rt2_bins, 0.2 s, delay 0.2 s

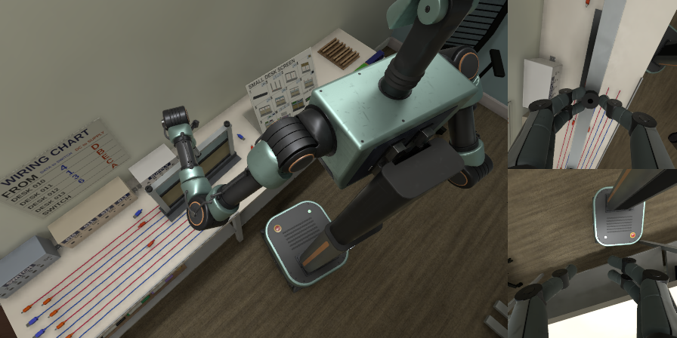R 130 -256 134, -5 4 -100, 2 100 4, 45, tips 0 -31 145, 12 30 146, -12 30 146. L 418 423 295, 2 1 -100, -88 -48 -2, 17, tips 0 17 145, 12 -18 147, -12 -18 146. Base. Camera -177 459 1271, 39 -21 -90, -47 -88 0

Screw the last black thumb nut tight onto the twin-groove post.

0 128 128 128 128 128 128 164 128 128 128 128 128 128 128 128 128 129 129 128 128 128 46 250 128 128 128 128 128 128 128 128 128 128 128 128
